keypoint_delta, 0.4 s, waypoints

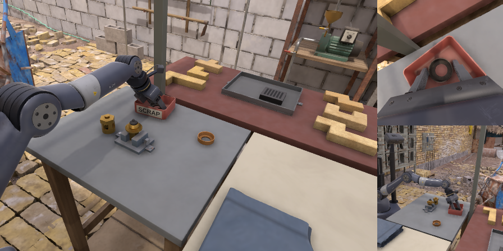R -86 478 819, 36 83 42, 76 0 -65, 64. Base. Camera 500, 5 57 82, 100 -8 0

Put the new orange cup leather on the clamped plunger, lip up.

R497482496494501504504501496 B500500500
